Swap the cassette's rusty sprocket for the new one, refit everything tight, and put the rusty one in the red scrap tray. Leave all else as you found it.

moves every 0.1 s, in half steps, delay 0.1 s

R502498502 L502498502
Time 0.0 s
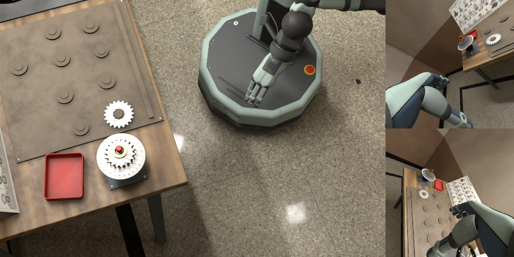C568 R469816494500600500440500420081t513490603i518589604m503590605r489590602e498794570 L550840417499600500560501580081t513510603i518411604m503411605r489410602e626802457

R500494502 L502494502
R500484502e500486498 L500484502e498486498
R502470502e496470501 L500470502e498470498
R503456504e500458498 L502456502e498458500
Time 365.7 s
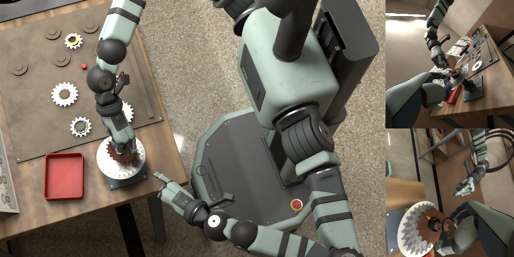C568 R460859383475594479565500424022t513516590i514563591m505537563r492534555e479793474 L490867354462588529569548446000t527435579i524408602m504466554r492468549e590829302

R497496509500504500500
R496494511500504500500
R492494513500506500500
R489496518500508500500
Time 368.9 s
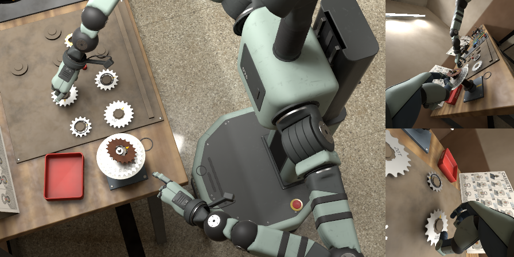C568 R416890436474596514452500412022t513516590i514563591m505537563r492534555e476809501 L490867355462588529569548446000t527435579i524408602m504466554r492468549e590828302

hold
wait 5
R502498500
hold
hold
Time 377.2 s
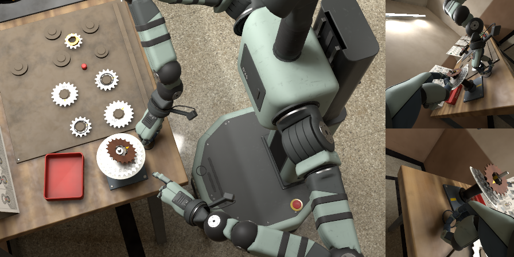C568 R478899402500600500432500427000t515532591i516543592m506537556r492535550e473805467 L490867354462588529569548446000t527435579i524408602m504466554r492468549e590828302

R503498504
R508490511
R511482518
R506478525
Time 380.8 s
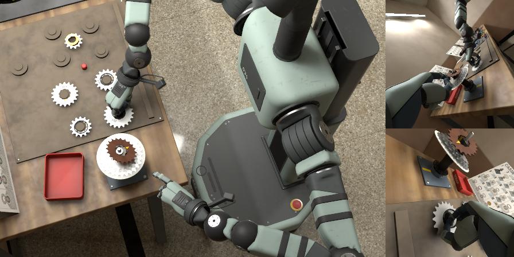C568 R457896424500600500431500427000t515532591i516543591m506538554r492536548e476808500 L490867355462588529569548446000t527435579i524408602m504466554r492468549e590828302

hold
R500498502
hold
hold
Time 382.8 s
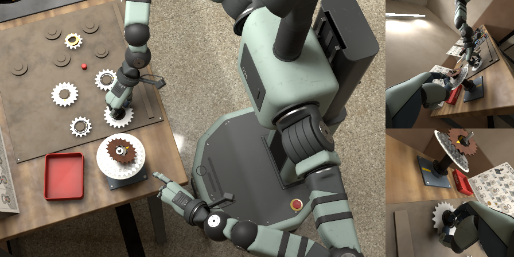C568 R457896424500600500431500427004t514527591i515551591m506536562r492534555e476808500 L490867355462588529569548446000t527435579i524408602m504466554r492468549e590828302

R502492502
R503484504
R508478509
R512472514
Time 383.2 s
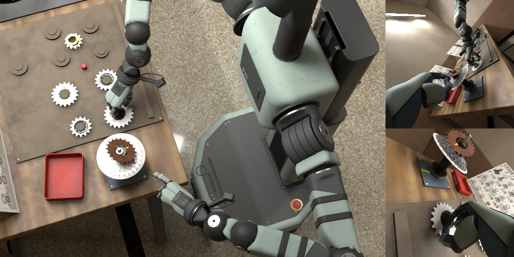C568 R457893425500600500431500427004t514527591i515551591m506536562r492534555e477806501 L490867354462588529569548446000t527435579i524408602m504466554r492468549e590828302

R517468517
R517470517
R512480512
hold
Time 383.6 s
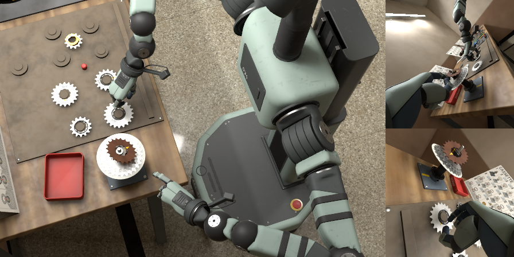C568 R460888427500600500432500427004t514527591i515551591m506536562r492534555e480803505 L490867355462588529569548446000t527435579i524408602m504466554r492468549e590828302

hold
hold
hold
R498500498500486500500t500499500i499502500
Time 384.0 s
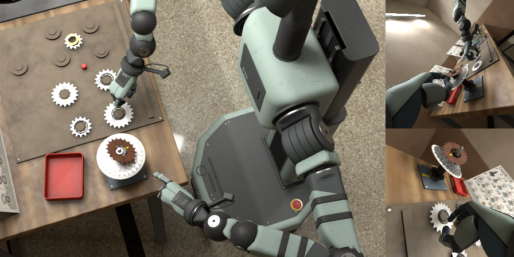C568 R460887428500600500432500427004t514527591i515552591m506536562r492534555e480803505 L490867355462588529569548446000t527435579i524408602m504466554r492468549e590828302

R497502496500468500500t500495500i499506500e502522522
R495506495500454500500t499492500i499509500
R493506493498446500500t499489500i499510500
R492506491498442500500t499489501i499511500
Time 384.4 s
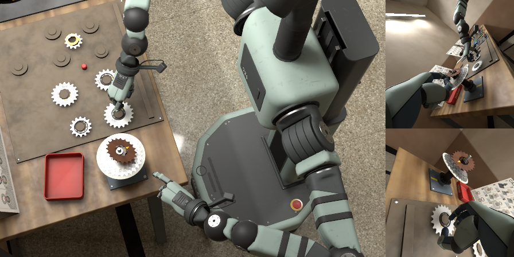C568 R459888426500600501453501412013t514521591i514558592m506536562r492534555e480806508 L490867355462588529569548446000t527435579i524408602m504466554r492468549e590829302

R492506491498440500500t498490500i499509500
R492506491500438500500
R492506491500438500500t499497500
R492506489500440500500t501499500
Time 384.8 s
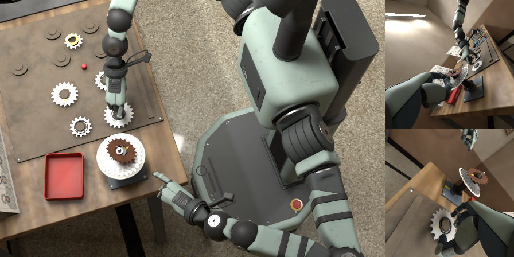C568 R457890424500600500503500400030t512510591i513569592m506536562r492534555e478808504 L490867355462588529569548446000t527435579i524408602m504466554r492468549e590828302

R492506491500440500500
R492504491498442500500e479506449
R494504491498448500500
R497504494500460500500
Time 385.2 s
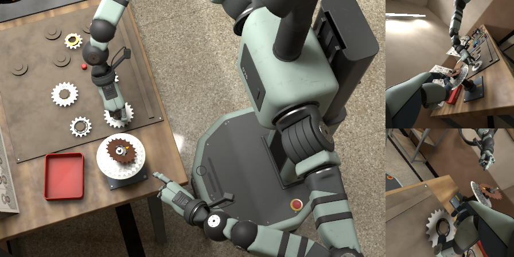C568 R455891421500600500545500411030t513510591i513569592m506536562r492534555e474808494 L490867355462588529569548446000t527435579i524408602m504466554r492468549e590828302

R498504498500470500500
R500500500500484500500
hold
R500498502
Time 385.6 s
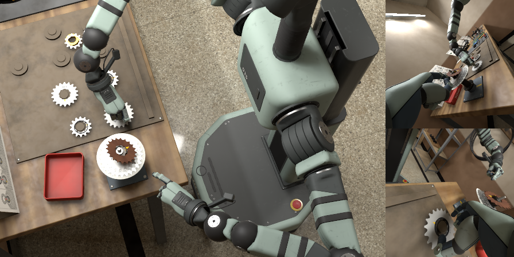C568 R454892421500600500557500418030t513510591i513569592m506536562r492534555e473808489 L490867354462588529569548446000t527435579i524408602m504466554r492468549e590828302

hold
R500502502
R500510502
R499518504
R501516504
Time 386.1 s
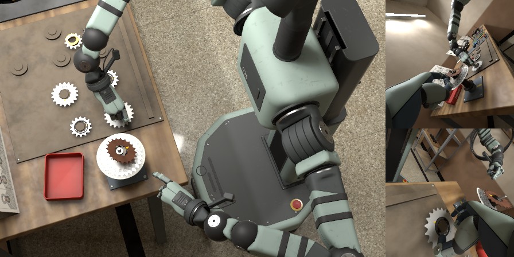C568 R454893421500600500557500418030t513510591i513569592m506536562r492534555e473808488 L490867355462588529569548446000t527435579i524408602m504466554r492468549e590828302

R501512504
hold
R502500502
hold
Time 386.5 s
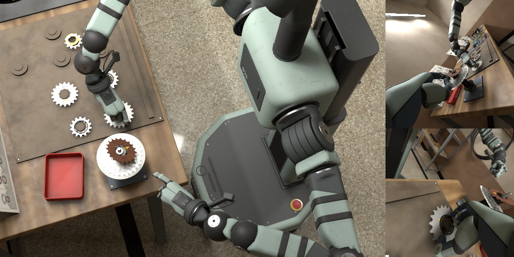C568 R454896421500600500557500418030t513510591i513569592m506536562r492534555e472810488 L490867355462588529569548446000t527435579i524408602m504466554r492468549e590828302

hold
hold
R500500502
hold
R502500502
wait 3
R500500502
hold
R502500502
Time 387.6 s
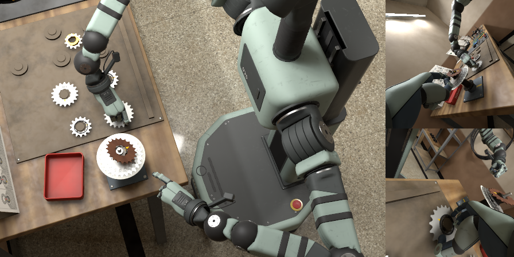C568 R454896421500600500557500418030t513510591i513569592m506536562r492534555e472810488 L490867355462588529569548446000t527435579i524408602m504466554r492468549e590828302

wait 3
R502498502
Rt499500500
R500498502
hold
hold
R502498502
R504498499t501500500
R504498497
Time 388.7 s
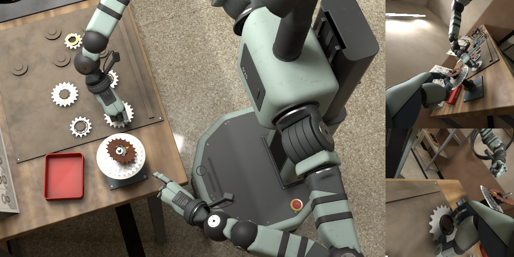C568 R454896421500600500557500418030t512510591i513569592m506536562r492534555e472810488 L490867355462588529569548446000t527435579i524408602m504466554r492468549e590828302

R504498497
R504498499
hold
hold
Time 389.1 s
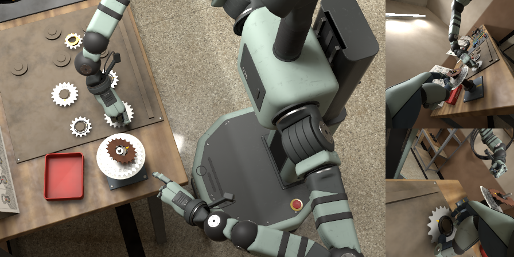C568 R454896420500600500557500418030t513510591i513569592m506536562r492534555e472810488 L490867355462588529569548446000t527435579i524408602m504466554r492468549e590828302

R502500502
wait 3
R504500499
hold
R502498500
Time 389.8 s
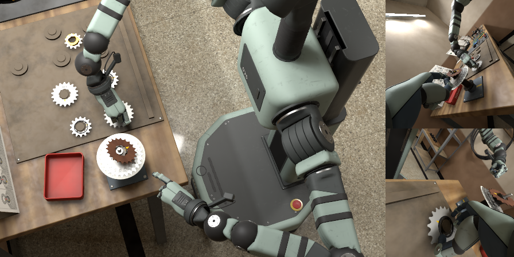C568 R455896420500600500557500418030t513510591i513569592m506536562r492534555e472810487 L490867355462588529569548446000t527435579i524408602m504466554r492468549e590828302

hold
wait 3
R504500501
hold
R502498502
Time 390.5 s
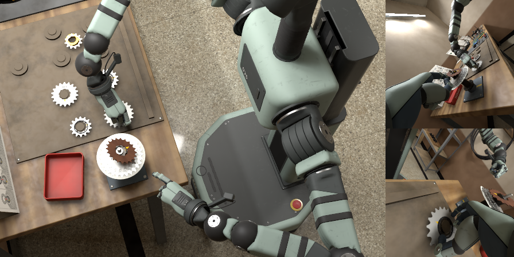C568 R455896420500600500557500418030t513510591i513569592m506536562r492534555e472810487 L490867355462588529569548446000t527435579i524408602m504466554r492468549e590828302

hold
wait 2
R502500500
hold
hold
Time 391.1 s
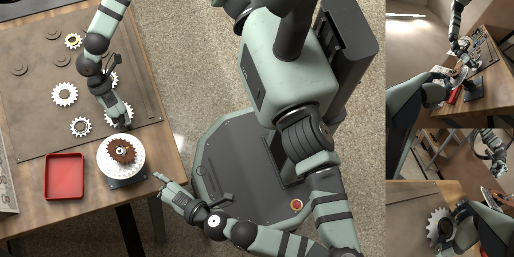C568 R455896419500600500557500418030t513510591i513569592m506536562r492534555e472810487 L490867355462588529569548446000t527435579i524408602m504466554r492468549e590828302

hold
R501488504
R499478504
R488474500500498500500
R475476494500494500500
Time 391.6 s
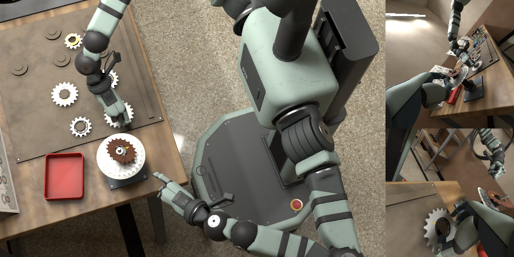C568 R454892419500600500557500418030t513510591i513569592m506536562r492534555e472808487 L490867355462588529569548446000t527435579i524408602m504466554r492468549e590828302

R459486486500492500500
R449498484500492500500
R445504485500490500500
R445502485500490500500
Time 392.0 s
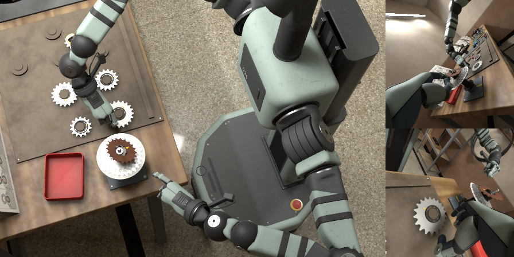C568 R443891416501600500562500422030t513510591i513569592m506536562r492534555e471810477 L490867354462588529569548446000t527435579i524408602m504466554r492468549e590828302

R446502482500490500500
R447504484500492502500
R453502485498492502500
R462502488498494500500
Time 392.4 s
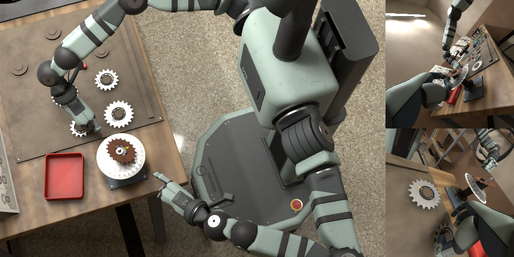C568 R431892412500600500568500426030t513510591i513569592m506536562r492534555e470819463 L490867354462588529569548446000t527435579i524408602m504466554r492468549e590828302

R479500493500496500500
R494500501
hold
hold
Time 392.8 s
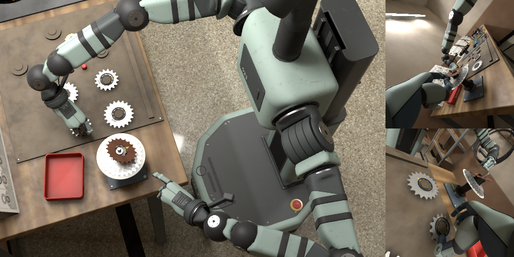C568 R428892411501600500569500428030t513510591i513569592m506536562r492534555e470823459 L490867354462588529569548446000t527435579i524408602m504466554r492468549e590828302

hold
hold
R500508502
R498518502
R500518502
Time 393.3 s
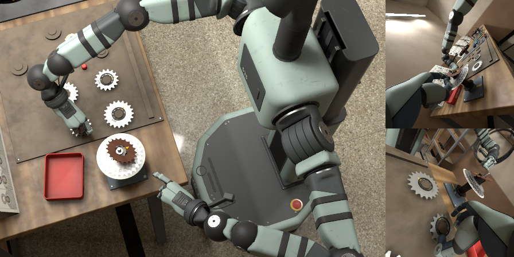C568 R427893411500600500569500428030t513510591i513569592m506536562r492534555e470825458 L490867354462588529569548446000t527435579i524408602m504466554r492468549e590828302

R502510502
hold
R503500504
hold
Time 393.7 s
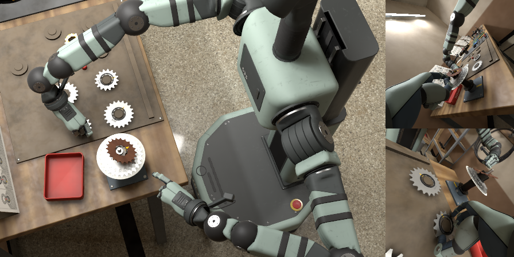C568 R427896411500600500569500428030t513510591i513569592m506536562r492534555e470827458 L490867354462588529569548446000t527435579i524408602m504466554r492468549e590828302

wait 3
R505498503
hold
R505498503
hold
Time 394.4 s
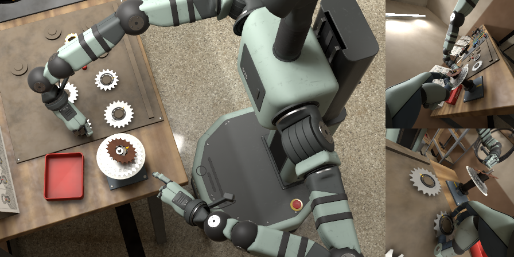C568 R427896411500600500569500428030t513510591i513569592m506536562r492534555e470826458 L490867354462588529569548446000t527435579i524408602m504466554r492468549e590828302

hold
hold
R503500504
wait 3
R503500504
hold
hold
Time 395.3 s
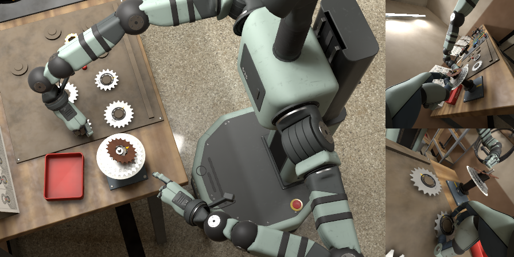C568 R427896411500600500569500428030t513510591i513569592m506536562r492534555e470826458 L490867354462588529569548446000t527435579i524408602m504466554r492468549e590828302

hold
R502500502
R502502502
hold
Rt499500500
hold
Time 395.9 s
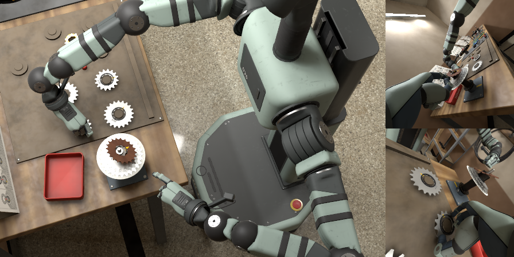C568 R427896411500600500569500428030t513510591i513569592m506536562r492534555e470827458 L490867355462588529569548446000t527435579i524408602m504466554r492468549e590828302

hold
R505500503
R505498503t499499500
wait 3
R501498504
